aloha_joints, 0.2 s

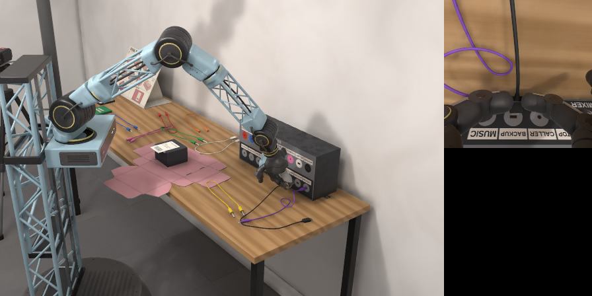R joints 16 52 13 90 18 26 -151, 870 -29 68, 28 26 -92, -60 80 4, 9, tips 0 -18 159, 30 94 176, 0 14 162, -30 95 176. Torso joints 536. Base. Camera 611 -1929 1112, 1 91 -42, 100 -1 0
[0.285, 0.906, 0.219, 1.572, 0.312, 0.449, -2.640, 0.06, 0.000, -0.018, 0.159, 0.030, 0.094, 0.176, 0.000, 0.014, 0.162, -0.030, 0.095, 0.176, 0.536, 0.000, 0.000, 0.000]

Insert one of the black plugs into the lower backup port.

[0.264, 0.937, 0.212, 1.516, 0.308, 0.479, -2.618, 0.00, 0.000, 0.002, 0.145, 0.030, 0.095, 0.176, 0.000, -0.019, 0.136, -0.030, 0.095, 0.176, 0.536, 0.000, 0.000, 0.000]
